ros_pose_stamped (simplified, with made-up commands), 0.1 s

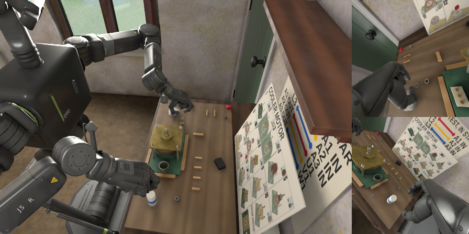R 379 -245 175, -1 0 -100, 94 33 -1, 47, tips 15 16 124, 23 78 125, 6 78 125, -10 40 66, -21 39 60. L 438 195 42, 0 0 -100, -92 -39 1, 10, tips 18 -29 106, 18 -65 108, 7 -43 75, -10 -40 66, -22 -39 59. Base. Camera 546 -530 744, -13 70 -70, 99 15 -3
right_pose: {position: {x: 0.3793, y: -0.2452, z: 0.1752}, orientation: {x: -0.579, y: -0.815, z: 0.004, w: 0.003}}
right_gripper: {position: 0.0472}
right_thumb: {thumb_x: 0.0149, thumb_y: 0.0159, thumb_z: 0.1243}
right_index: {index_x: 0.0233, index_y: 0.0781, index_z: 0.1252}
right_middle: {middle_x: 0.0062, middle_y: 0.0780, middle_z: 0.1254}
right_ring: {ring_x: -0.0096, ring_y: 0.0398, ring_z: 0.0660}
right_little: {little_x: -0.0213, little_y: 0.0391, little_z: 0.0599}
left_pose: {position: {x: 0.4377, y: 0.1946, z: 0.0424}, orientation: {x: 0.833, y: -0.554, z: -0.001, w: 0.003}}
left_gripper: {position: 0.0099}
left_thumb: {thumb_x: 0.0179, thumb_y: -0.0291, thumb_z: 0.1065}
left_index: {index_x: 0.0176, index_y: -0.0650, index_z: 0.1078}
left_middle: {middle_x: 0.0067, middle_y: -0.0431, middle_z: 0.0745}
left_ring: {ring_x: -0.0099, ring_y: -0.0402, ring_z: 0.0659}
left_little: {little_x: -0.0217, little_y: -0.0393, little_z: 0.0593}
base: {forward: 0.0000, left: 0.0000, turn_left: 0.000}

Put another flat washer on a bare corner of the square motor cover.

right_pose: {position: {x: 0.3801, y: -0.2555, z: 0.1713}, orientation: {x: -0.510, y: -0.860, z: 0.000, w: 0.001}}
right_gripper: {position: 0.0474}
right_thumb: {thumb_x: 0.0153, thumb_y: 0.0162, thumb_z: 0.1240}
right_index: {index_x: 0.0239, index_y: 0.0787, index_z: 0.1251}
right_middle: {middle_x: 0.0062, middle_y: 0.0775, middle_z: 0.1249}
right_ring: {ring_x: -0.0096, ring_y: 0.0399, ring_z: 0.0661}
right_little: {little_x: -0.0211, little_y: 0.0390, little_z: 0.0600}
left_pose: {position: {x: 0.4392, y: 0.1969, z: 0.0317}, orientation: {x: 0.843, y: -0.539, z: 0.000, w: 0.001}}
left_gripper: {position: 0.0101}
left_index: {index_x: 0.0176, index_y: -0.0650, index_z: 0.1077}
left_middle: {middle_x: 0.0066, middle_y: -0.0431, middle_z: 0.0746}
left_ring: {ring_x: -0.0100, ring_y: -0.0402, ring_z: 0.0661}
left_little: {little_x: -0.0214, little_y: -0.0391, little_z: 0.0597}
